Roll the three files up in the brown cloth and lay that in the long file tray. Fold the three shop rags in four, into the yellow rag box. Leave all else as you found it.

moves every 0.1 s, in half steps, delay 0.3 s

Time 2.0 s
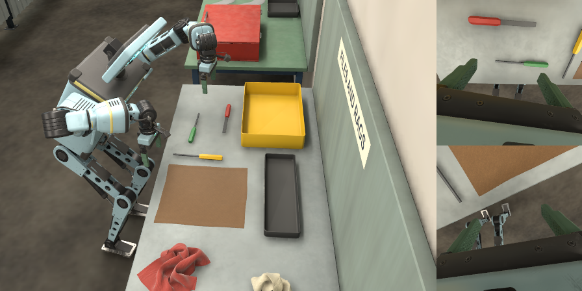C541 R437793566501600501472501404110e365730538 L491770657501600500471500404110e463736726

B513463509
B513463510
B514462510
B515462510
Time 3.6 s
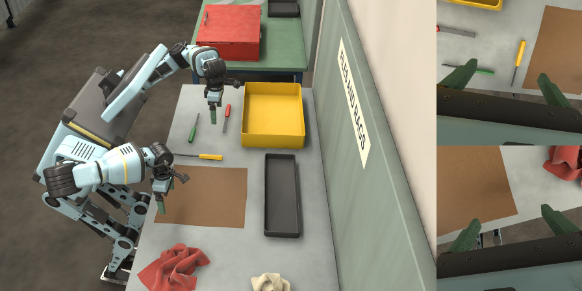C541 R457793505500600501483501401110e389730470 L500770602501600500483500401110e464736668

B512467508
B511468508
B511470508
B511472508
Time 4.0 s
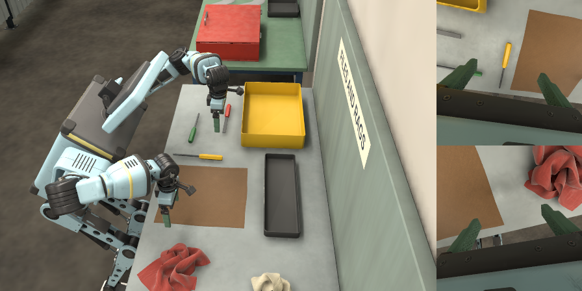C541 R463793492500600501486501401110e395730454 L503770590501600500486500401110e465736654

B510473507
B509475506
B508477506
B508479506
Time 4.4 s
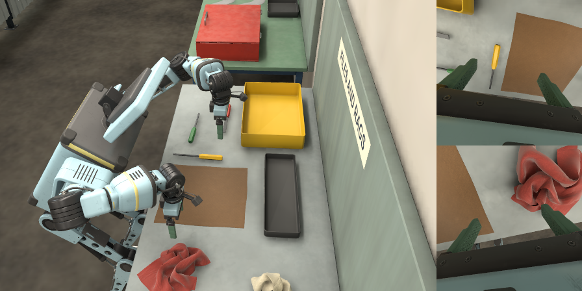C541 R468793481500600501488501401110e401730442 L506770580501600500488500401110e466736643

B507481505
B506483504
B505485504
B504488503
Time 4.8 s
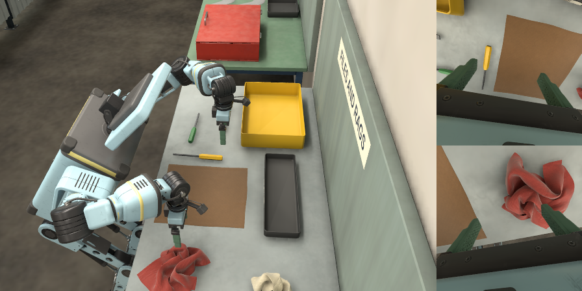C541 R472793473500600501490501400110e406730433 L508770572501600500490500401110e467736635

B504490502
B503493502
B502495502
hold
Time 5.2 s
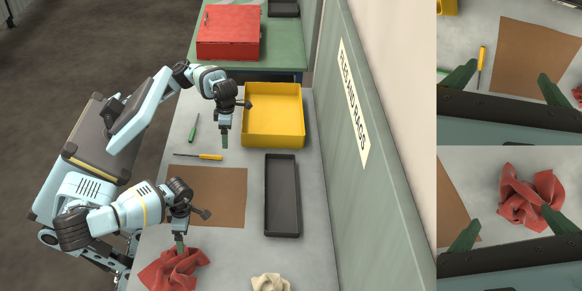C541 R474793468500600501491501400110e409730427 L510770568501600500491500400110e468736630

hold
hold
hold
hold
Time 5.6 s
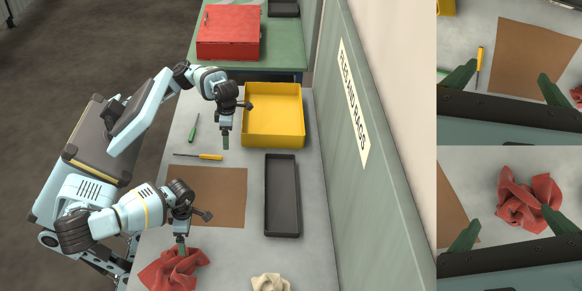C541 R475793467500600501491501400110e410730426 L510770567501600500491500400110e468736629

hold
L500500498
L499502494496498501500
L495502489492496502500
L494502483489494505500
L490504475483490506500
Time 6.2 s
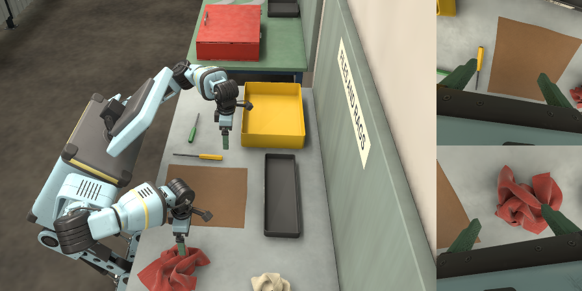C541 R475793467500600501491501400110e410730426 L510770567501600500491500400110e468736629

L487504468479488509500e500506510
L484500463476486511500e500502508
L482496455472482512500
L479494451469480517500
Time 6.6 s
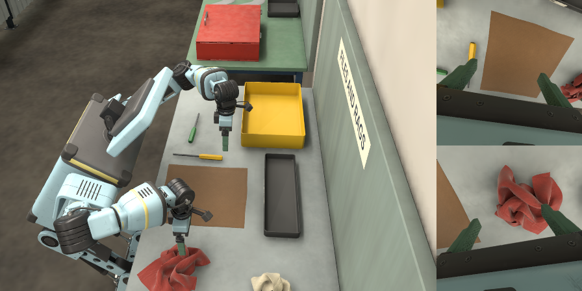C541 R475793467500600501491501400110e410730426 L508771562497599489498489401110e469738631

L476488448466476522500e505516515
L473480444463474527500e502512518
L471470443462470531500e502512518
L471462445461468537500e504520520
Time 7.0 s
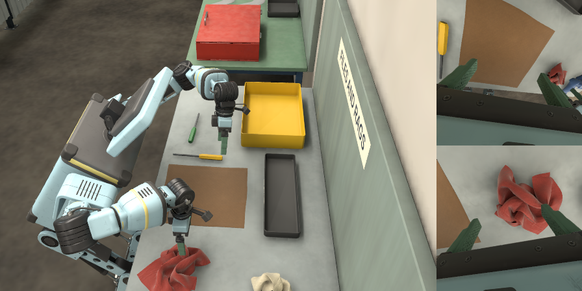C541 R475793467500600501491501400110e410730426 L504770552489594467514468406110e470740634

L474452446458466544500e505522521
L477440450458464550500
L482430457460464558500
L488422464459464566500
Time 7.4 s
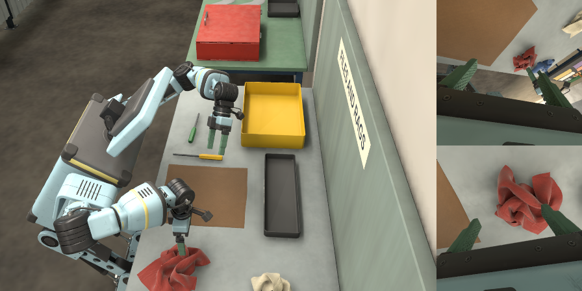C541 R475793467500600501491501400110e410730426 L497763540478575438545451425110e470744638

L496414472459462573500e500524529
L505408485458464581500e497522531
L518406496460466587500
L531412510461470593500
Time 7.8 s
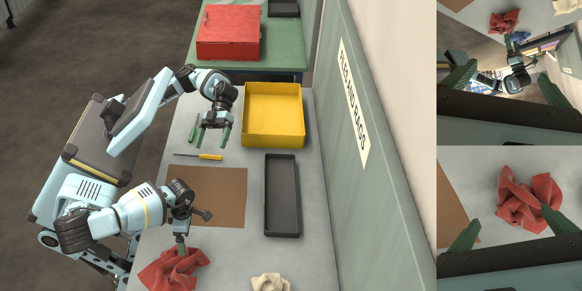C541 R475793467500600501491501400110e410730426 L493747531472540413583464457110e471749643

L544418521462474596500
L556426533461476603500
L564440539462480607500
L568462538466484604500
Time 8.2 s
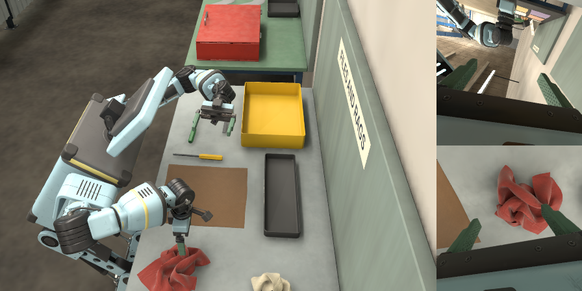C541 R475793467500600501491501400110e410730426 L498727531484496401596521483110e471755649

L568486528471484599500
L563510517476484595500
L559530509479482593500
L555546508481480590500
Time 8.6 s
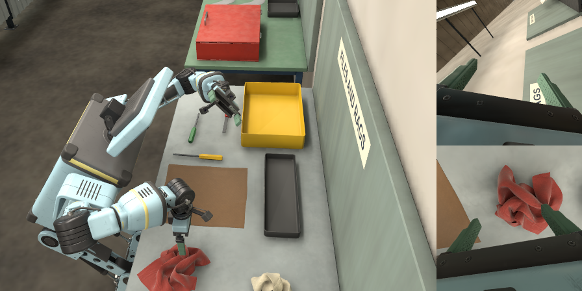C541 R475793467500600501491501400110e410730426 L512715539514469406555581482110e469759654

L550562512483480592500
L543576517483478590500
L532584524484474587500e495494505
L526594533486470587500e493494508
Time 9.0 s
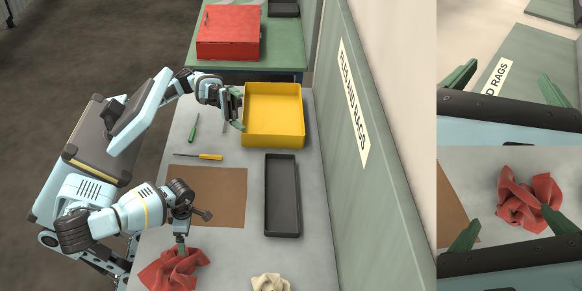C541 R475793467500600501491501400110e410730426 L525723541547478415492595471110e469758655

L518596545487468583500e492494510
L509600551487466583500
L496598556489464580500
L482600557492464575500
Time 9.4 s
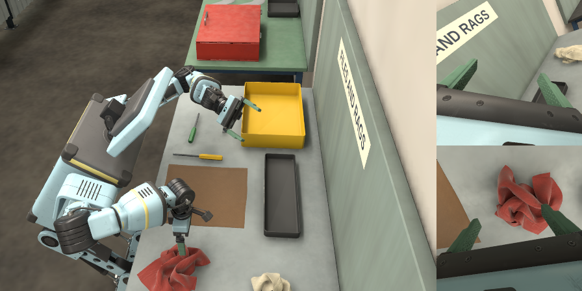C541 R475793467500600501491501400110e410730426 L532742547568509428443568454110e467758657

L469596556497464570500
L457590555501464567500
L447582555504466565500
L441574556505466560500
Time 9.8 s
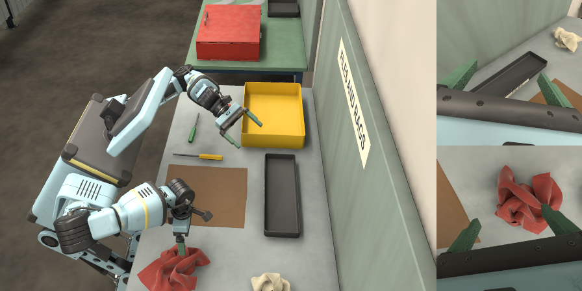C541 R475793467500600501491501400110e410730426 L530764560569546445430524432110e466759660

L436564553508468556500
L434554552511472551500
L433546550512474546500
L435536547513476542500e497508507
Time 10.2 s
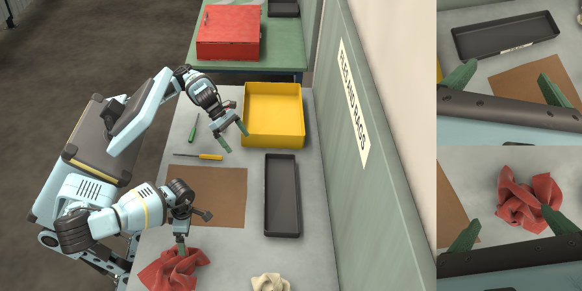C541 R475793467500600501491501400110e410730426 L518782572552577463446496416110e464759663

L438528544514478538500
L442522542515482531500
L447516536514484528500
L452512533514486526500
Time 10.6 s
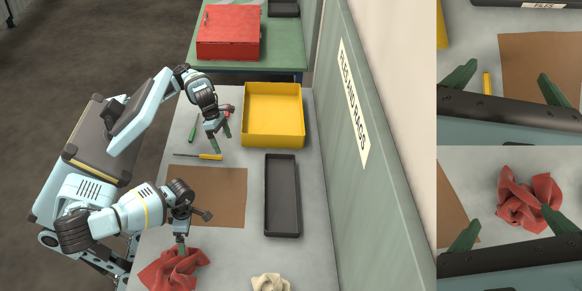C541 R475793467500600501491501400110e410730426 L504791583528594479467489406110e463760665

L461508529513488522500e500506502
L467506526512490518500
L474504520509494514500
L479502515508496510500
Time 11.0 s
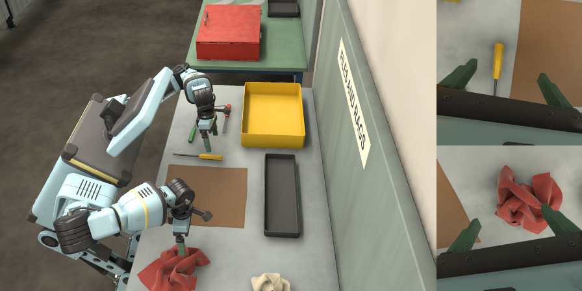C541 R475793467500600501491501400110e410730426 L493795591510599492481494402110e462761666

L486500509506496507500
L493500506
hold
hold
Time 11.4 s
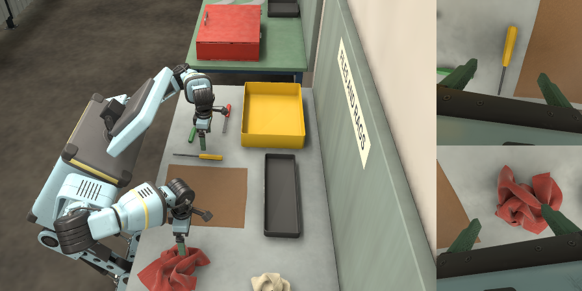C541 R475793467500600501491501400110e410730426 L487796595501600500486500401110e462761666

L500506500500500500476
L500532500
L500560500500500500460
L500568502
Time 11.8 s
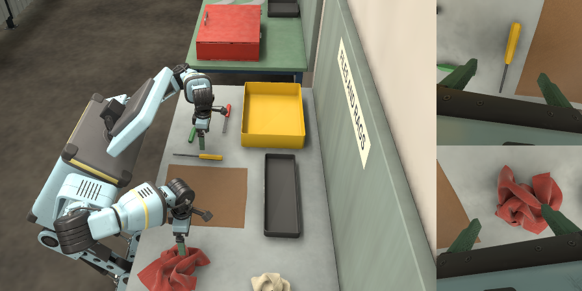C541 R475793467500600501491501400110e410730426 L487796596500600500486500401109e462761667

L500562500500500500481
L500556500
L500552500500500500492
L500542500
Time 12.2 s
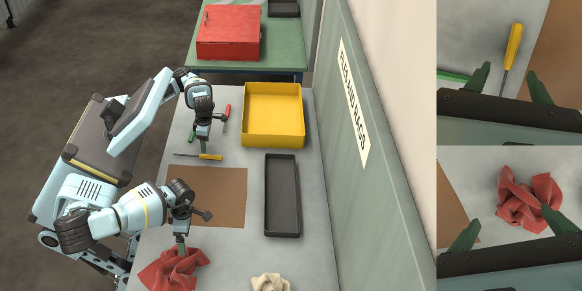C541 R475793467500600501491501400110e410730426 L487808596500600500486500401055e462768668

L500534500
L500522500
L500512500
L500504500
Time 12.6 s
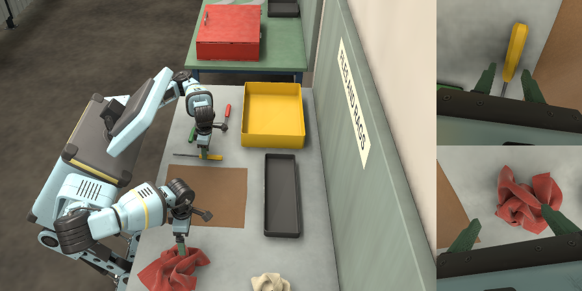C541 R475793467500600501491501400110e410730426 L487818596500600500487500401046e462772669

L500502500500500500497
hold
hold
hold
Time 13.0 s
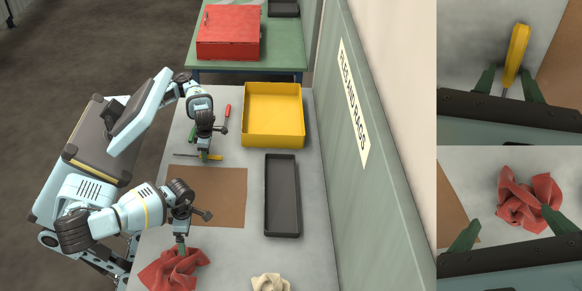C541 R475793467500600501491501400110e410730426 L487821596500600500486500401045e462773669

hold
L500500500500500500467
hold
hold
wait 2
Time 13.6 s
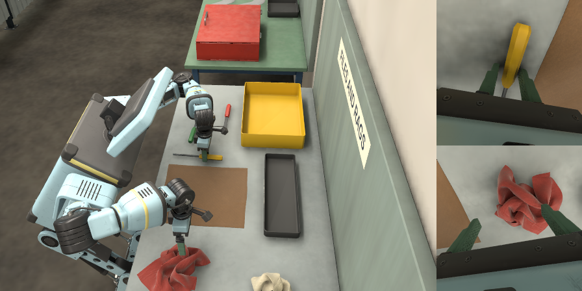C541 R475793467500600501491501400110e410730426 L487821596500600500487500401023e462773669

hold
L500472500
L500444498e501470496
L501442494e501468494
L503458493500502500500e504480491
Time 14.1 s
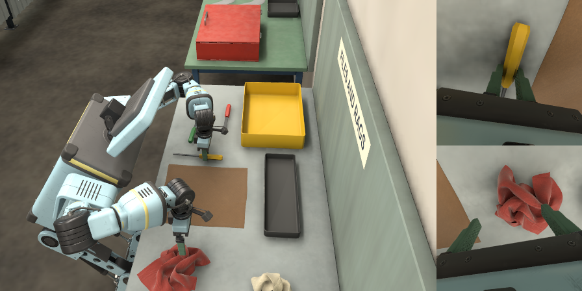C541 R475793467500600501491501400110e410730426 L487819596500600500487500401022e462772669

L504478491500516500500e506490490
L503490485500530500500
L505498478500534500500
L508498472500536500500
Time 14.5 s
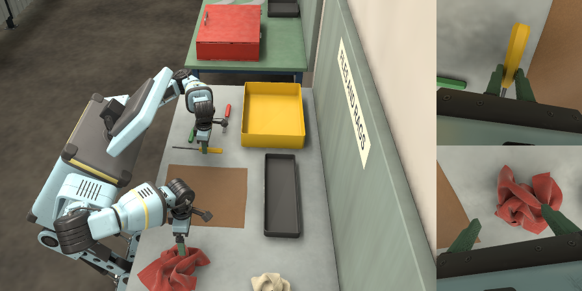C541 R475793467500600501491501400110e410730426 L487809594500600500481500402022e463767667

L508500463500536500500
L511498457500536498500
L514498452500534498500
L515498448498536500500
